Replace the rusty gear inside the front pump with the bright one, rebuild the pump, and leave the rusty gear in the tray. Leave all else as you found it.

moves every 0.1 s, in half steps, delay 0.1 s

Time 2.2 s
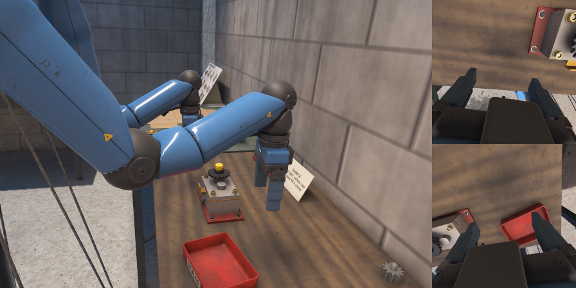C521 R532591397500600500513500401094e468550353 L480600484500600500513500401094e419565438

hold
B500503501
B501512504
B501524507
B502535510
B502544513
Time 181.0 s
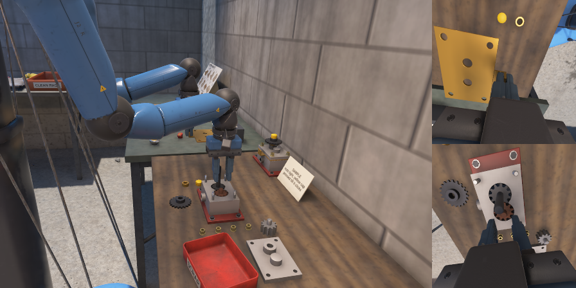C521 R508606444500600499598500522028e446545393 L478592503500600500403500478004e403550480

R500500500502500500500
R500500500
hold
hold
R500516500
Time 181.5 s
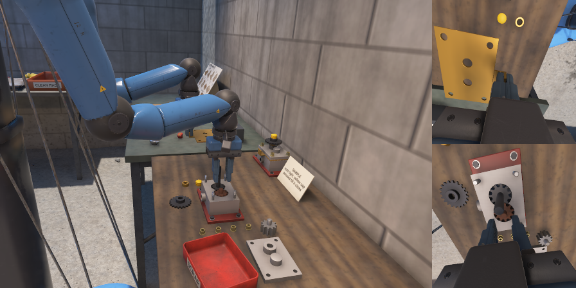C521 R508606444500600500598500522028e446545393 L478592503500600500403500478004e403550480

R500534498
R499540498
R498536500500498500500
R498526500
R500516500
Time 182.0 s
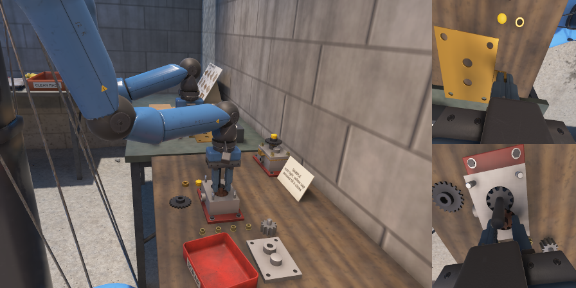C521 R508615444500600500597500523028e447545393 L478592503500600500403500478004e403550480

R500508500
hold
hold
R498498500500500500472
hold
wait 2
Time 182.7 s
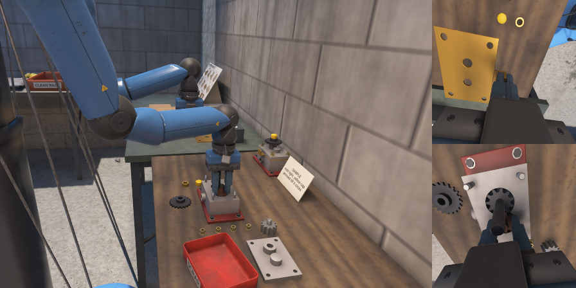C521 R508616444500600500597500523028e447545393 L478592503500600500403500478004e403550480

hold
hold
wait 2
R500482500
R500462498
R500446498
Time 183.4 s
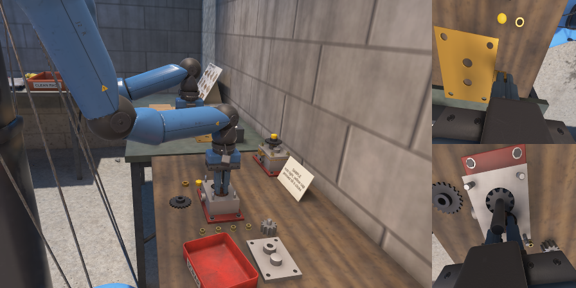C521 R508615444500600500597500523013e447545393 L478592503500600500403500478004e403550480

R498438491
R498436465
R496442436
R495460415
R496480403
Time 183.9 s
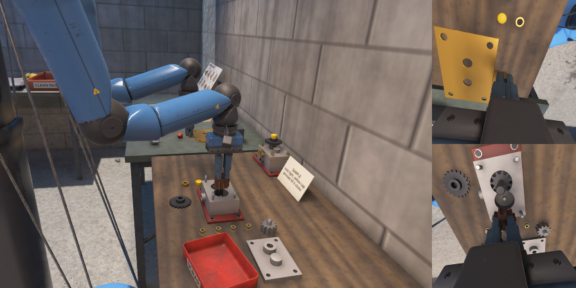C521 R507600437500600500597500523013e443547389 L478592503500600500403500478004e403550480

R497494397
R495504396
R495512396
R497518399
R497522399
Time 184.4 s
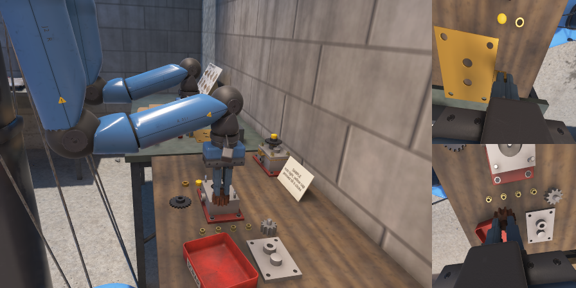C521 R506598409500600500597500523013e433549378 L478592503500600500403500478004e403550480

R496526401
R495532405
R495536415
R497534442
R499530471
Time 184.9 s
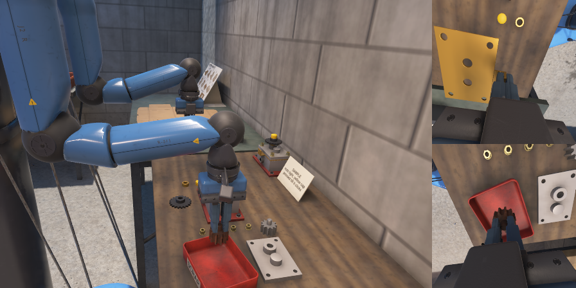C521 R505606383500600500597500523013e426550375 L478592503500600500403500478004e403550480

R500516490
R500504498
hold
hold
R498518500
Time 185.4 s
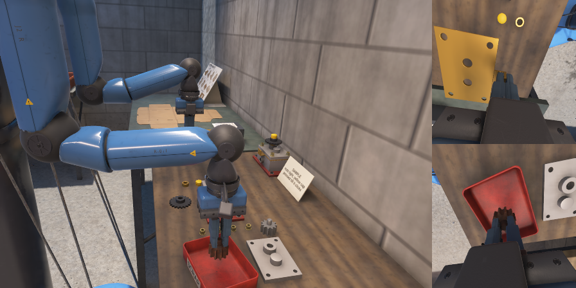C521 R505611379500600500597500523013e425550375 L478592503500600500403500478004e403550480

R498538500500502500500
R498546500
R500542500
R500530500
R498520500500500500515
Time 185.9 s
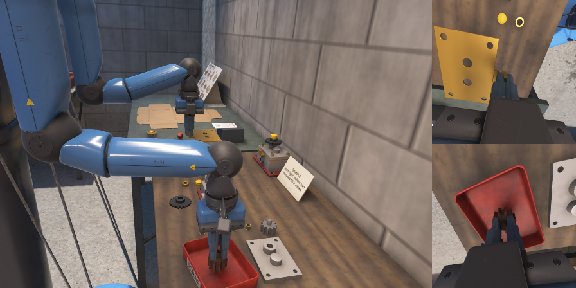C521 R505620379500600500597500522013e426550375 L478592503500600500403500478004e403550480

R498510500
hold
R500500500
hold
hold
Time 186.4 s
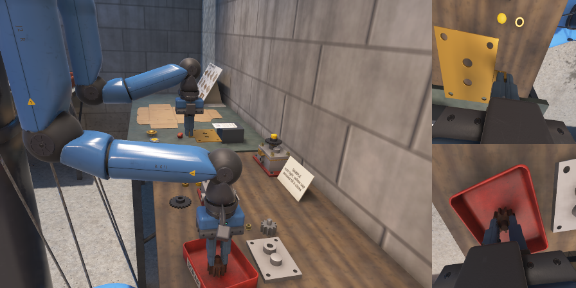C521 R505623379500600500597500522027e427550375 L478592503500600500403500478004e403550480

hold
hold
hold
hold
R500482500
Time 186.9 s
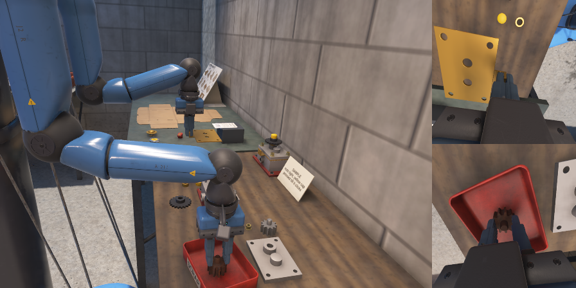C521 R505623379500600500597500522028e427550375 L478592503500600500403500478004e403550480

R503464505
R521458523
R541460544
R556466560
R564474568
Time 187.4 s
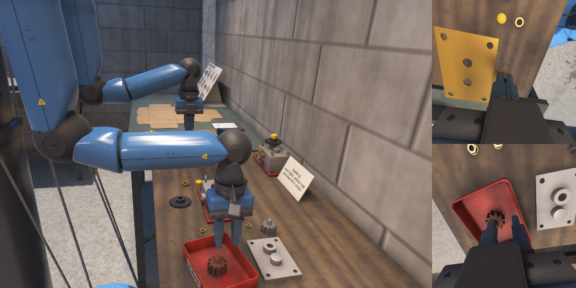C521 R511614386500600500597500522028e431550375 L478592503500600500403500478004e403550480

R569482573
R571486576
R569488575
R567492573
R564500568
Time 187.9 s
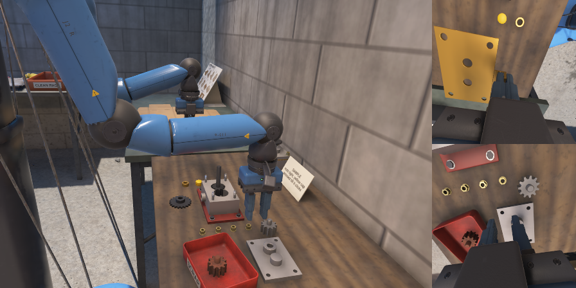C521 R530610406499600499597501522028e452545382 L478592503500600500403500478004e403550480

R556506560
R536514539
R516518518
R505514505
hold
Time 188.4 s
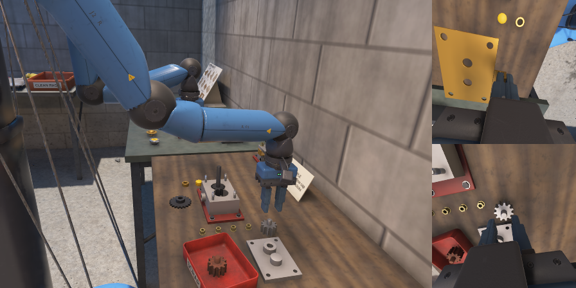C521 R541613418499600499597501522028e468537391 L478592503500600500403500478004e403550480

hold
R497498497500500498500
hold
R500500500
hold
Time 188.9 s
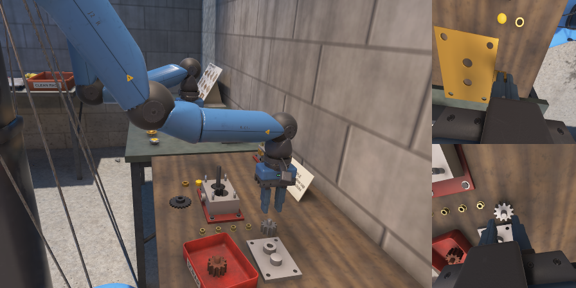C521 R541613418500600500597500522028e467538390 L478592503500600500403500478004e403550480

hold
R499516498
R497534497502498500500
R498540500
R500536500500500500500
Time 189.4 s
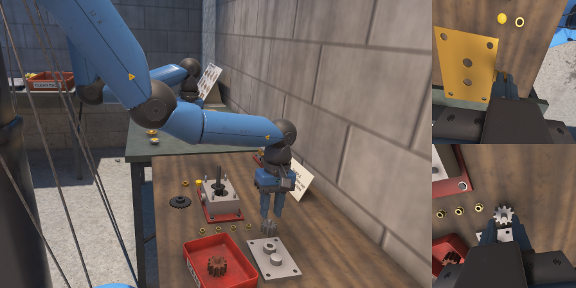C521 R541618418500600501597500523028e469537391 L478592503500600500403500478004e403550480

R500526500
R500516500
R498508500
hold
hold
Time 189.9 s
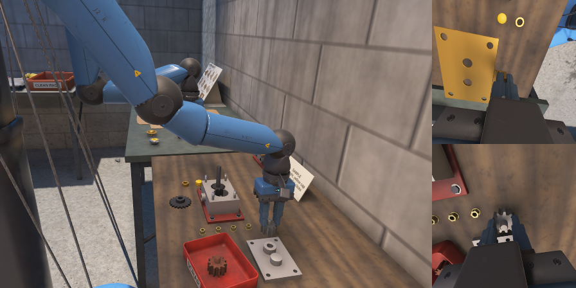C521 R541624418500600500597500523028e471535392 L478592503500600500403500478004e403550480

R498498500500500500472
hold
R500500500
hold
hold
hold
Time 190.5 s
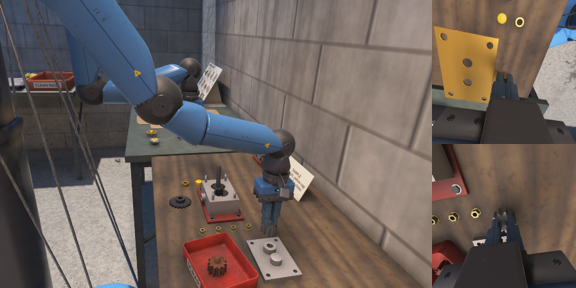C521 R541624418500600500597500523013e471535392 L478592503500600500403500478004e403550480

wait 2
R498476501
R492450506
R473430520500502500500
R453418534
R435424549500502500500 L498496501501500496500
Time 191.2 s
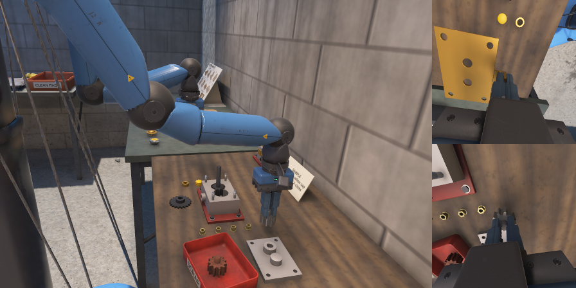C521 R538615420500600500597500522013e466539391 L478592503500600500403500478004e403550480

R425438557500504500500
R418456563
R417472567
R420498564500502502500
R427520557
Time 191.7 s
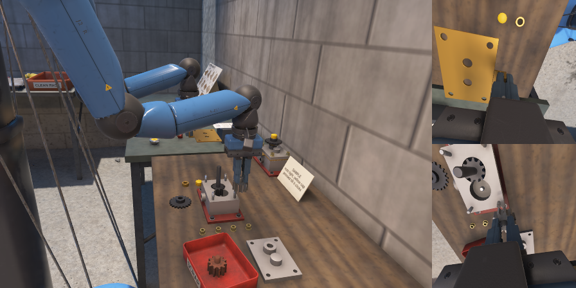C521 R518600435501600500598499520013e451544392 L478592503501600500403501478004e403550480

R453536536502502500500
R478540515502502500500
R493526504
hold
R500500500
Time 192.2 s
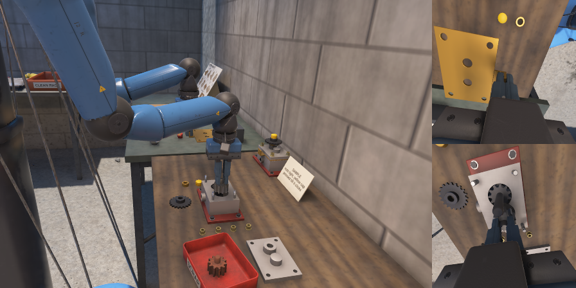C521 R508608444500600500598500518013e446545392 L478592503501600500403501478004e403550480

hold
hold
hold
R500500498
R500504498500502500500
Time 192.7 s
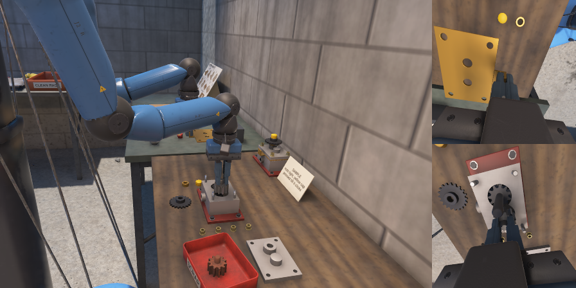C521 R508608444500600500598500519013e446545392 L478592503501600500403501478004e403550480

R500508500
R500508500
R498508500
R498508500
R498508500
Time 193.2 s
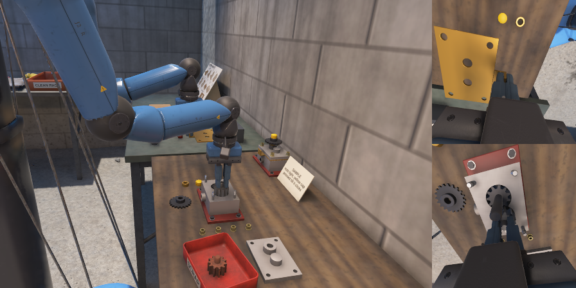C521 R508611444500600500598500518013e447545393 L478592503501600500403501478004e403550480

R500508500
R500508500
R500508500
R498508501
R498508500
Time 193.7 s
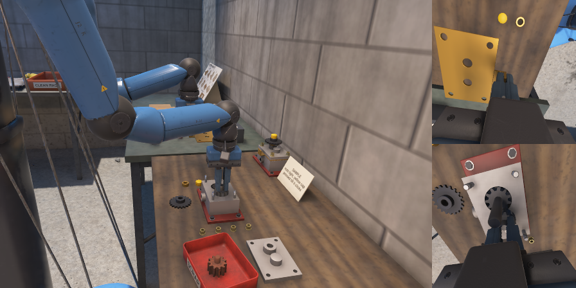C521 R508614444500600500598500518013e447545393 L478592503501600500403501478004e403550480

R498510500
R500508500
R500506500
R500504498
hold
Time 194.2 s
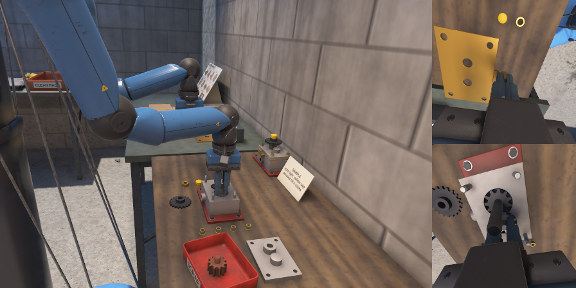C521 R508616444500600500598500518013e447545393 L478592503501600500403501478004e403550480

hold
hold
R500498500
hold
hold
hold
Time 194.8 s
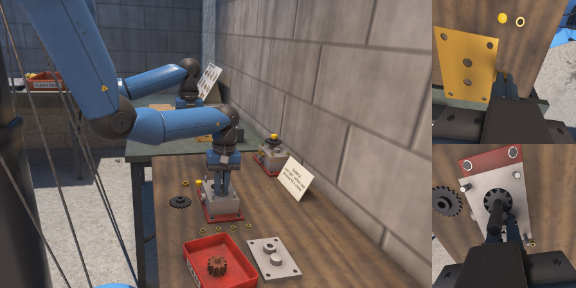C521 R508616444500600500598500518013e447545393 L478592503501600500403501478004e403550480

R500500500500500500515
hold
hold
hold
hold
hold
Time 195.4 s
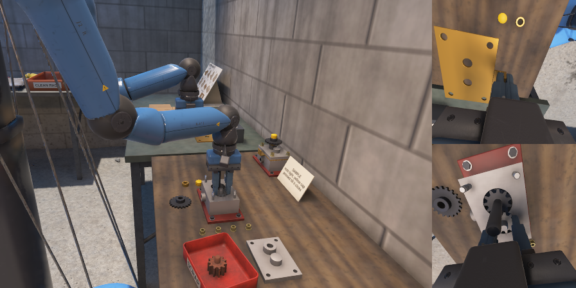C521 R508617444500600500598500518028e447545393 L478592503501600500403501478004e403550480

hold
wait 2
R499484498
R499464498500500500514 L500496498
R508446481500498500500 L504496484
R522436460 L508496465
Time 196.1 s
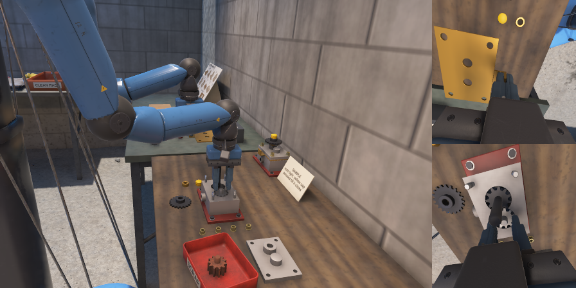C521 R508611444500600500598500518028e447545393 L478592502500600500403501477004e403550480

R536448434500498500500 L514494442
R547470414 L518494420
R551490403500498500500 L522492406
R554502402 L523492403
R553512403498498500500 L522492405
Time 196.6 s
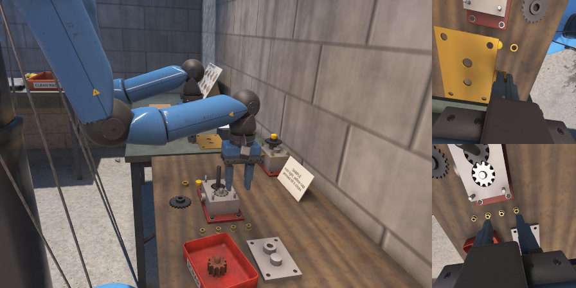C521 R519602423500600501598500520042e448546387 L482591483501600501403501478004e404550480

R551518405 L522494405
R550522407 L522496405
R552528407500498498500 L522498405
R549534411 L521502408
R546538418498498500500 L520506414
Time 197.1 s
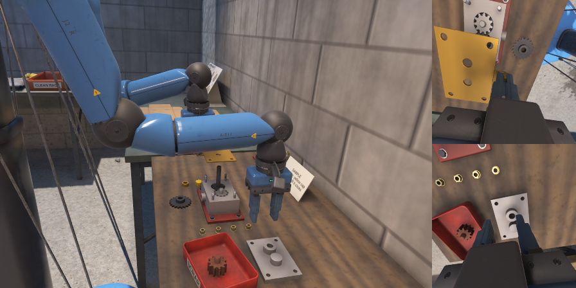C521 R534608397500600501598500521042e455545381 L489591457501600501403501478004e412549477

R532538442 L514514440
R517534469 L509520471
R505522489 L502514492
hold
L498498501
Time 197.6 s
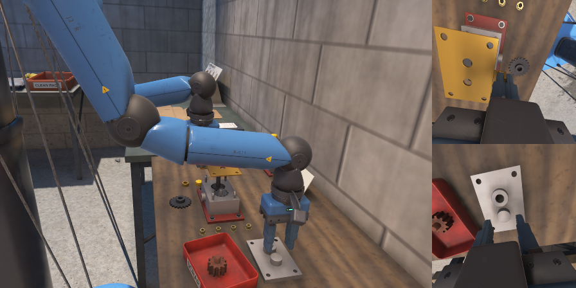C521 R540617385499600500598501522042e462542378 L491595445501600500403501478004e417548473

hold
hold
hold
L500500498
L500502500
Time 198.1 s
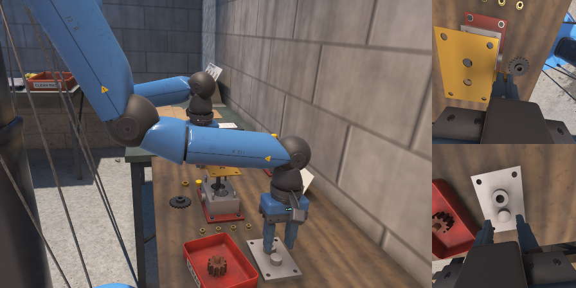C521 R540617386500600500598500522042e462542378 L491595445501600500403501478004e417548474

L500504500
L500506500
L498508500
L498508500
L500508500
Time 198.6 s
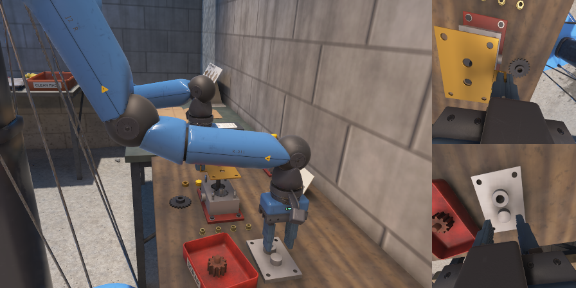C521 R540617386500600500598500522042e462542378 L491598445501600500403501478004e416548474

L500506500
L500506500
L500508500
L500508500
L500506500
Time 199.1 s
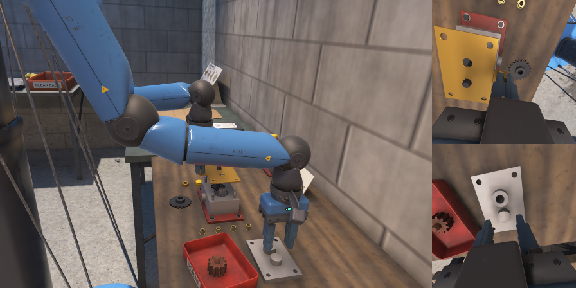C521 R540617386500600500598500522042e462542378 L491601445501600500403501478004e416548474

L500506500
L500508500
L500508500
L500506500
L500506500
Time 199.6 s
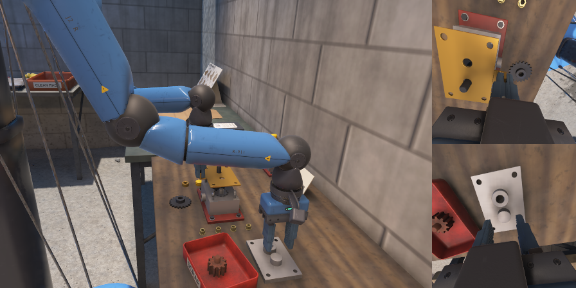C521 R540617386500600500598500522042e462542378 L491604445501600500403501478004e416548474

L498506500
L498508500
L500508500
L500508500
L500506500
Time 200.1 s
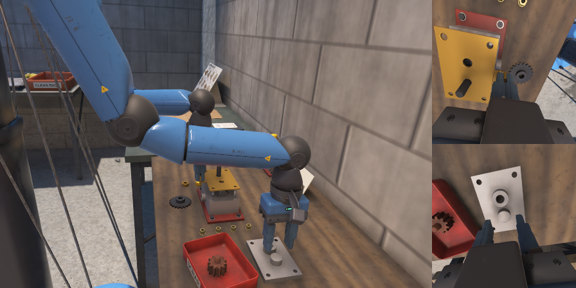C521 R540617386500600500598500522042e462542378 L491607445501600500403501478004e416548474

L500506500
L500506500
L500506500
L500508500
L500508500
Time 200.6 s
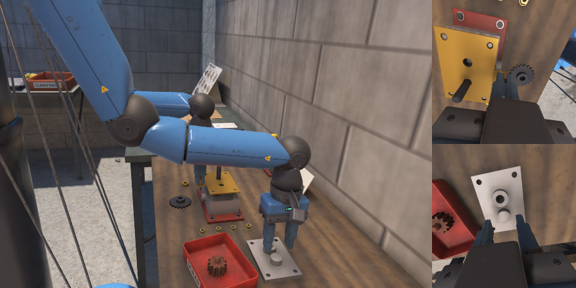C521 R540617386500600500598500522042e462542378 L491610445501600500403501478004e416548474

L500506500
L500506500
L500508500
L500508500
L500506500
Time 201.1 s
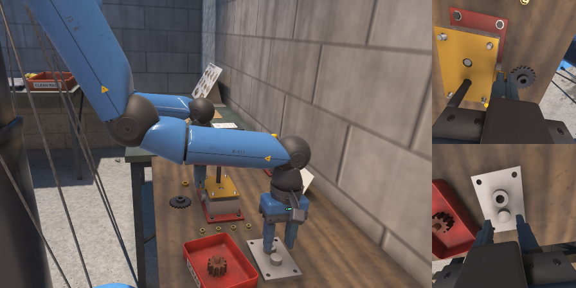C521 R540617386500600500598500522042e462542378 L491613445501600500403501478004e416548474

L500506500
L500508500
L500506500
L500502500
hold
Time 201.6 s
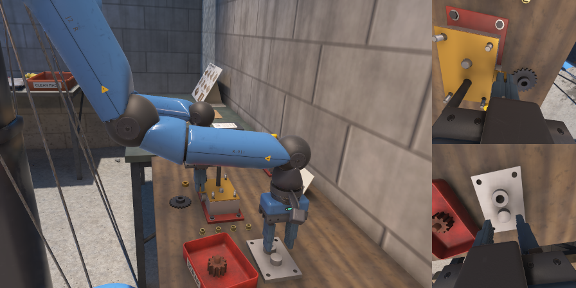C521 R540617386500600500598500522042e462542378 L491615445501600500403501478004e416548474

hold
R500516500500498500500 L498500500500500500515
R500534498
R500540498
R500536500500500498500
R498528500
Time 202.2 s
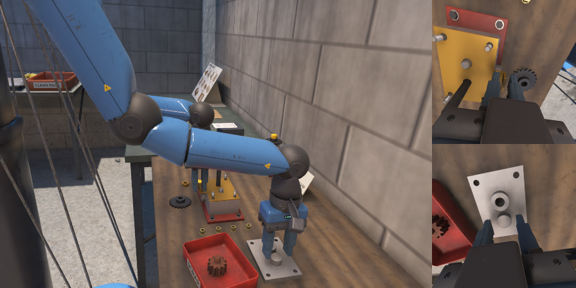C521 R540623385500600500597500523042e464541378 L491615445501600500403501478019e416548474

R498516500
R500506500
hold
hold
R500500500500500500460 L500500500
R500500500500500500460
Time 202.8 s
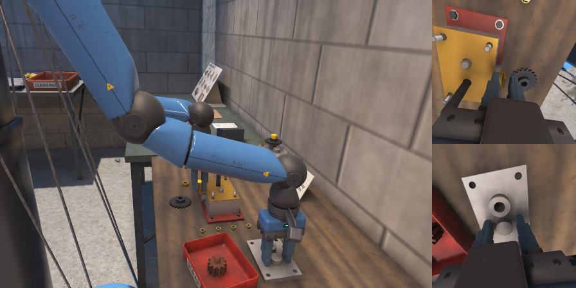C521 R540627385500600500597500523042e465540378 L491615445501600500403501478019e416548474

R500498500500500500460
hold
R500500500500500500460
R500500500
hold
hold
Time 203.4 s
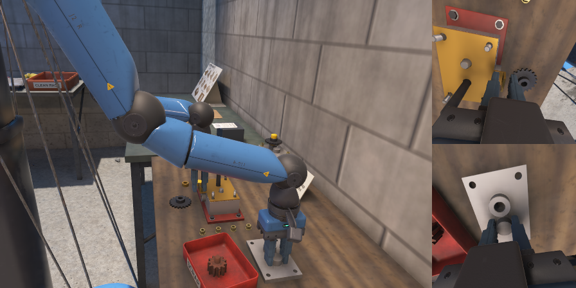C521 R540627385500600500597500523027e465540378 L491615445501600500403501478019e416548474

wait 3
L500480500
L500462500
L500450500
R500496502 L500446500
R497476503 L500444500
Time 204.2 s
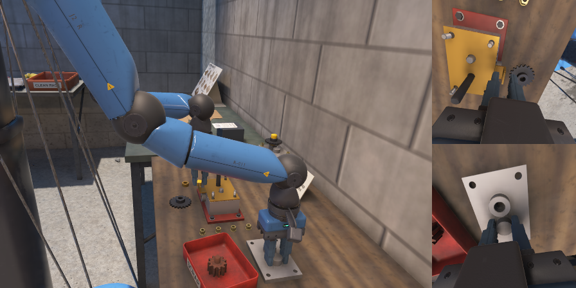C521 R540627385500600500597500523027e465540378 L491608445501600500403501478019e416548474

R495452511 L500444502
R482432533 L496448509500494500500
R468420556 L491456521500486500540
R459424573 L484466550500480502540
R454434582 L479472581500476502540
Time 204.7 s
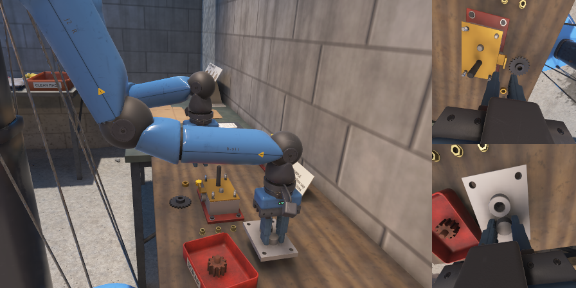C521 R536614392501600500597499523027e457544380 L491594447501600500404501473019e416549474

R451444587 L476478597500474500540
R451450589 L475484601500472500540
R450456591 L474488603500472500540
R450458593 L474488603502472500540
R447462595 L472490602502472500527
